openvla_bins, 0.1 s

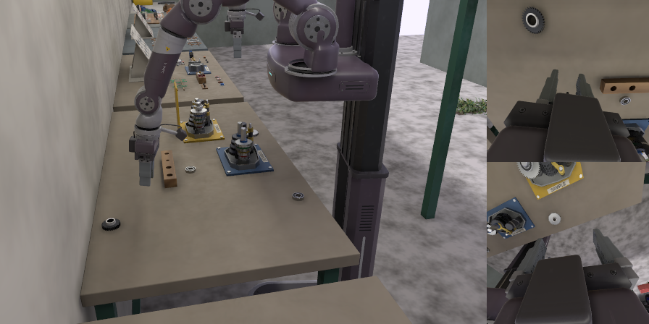R -23 -424 1693, 1 91 42, -2 -42 91, 94. L -266 42 1211, -12 90 43, -1 -43 90, 38. Base. Camera 648, -1 -90 -43

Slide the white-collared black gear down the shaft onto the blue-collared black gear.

128 128 128 128 128 128 255 116 138 117 128 120 127 102 128 128 128
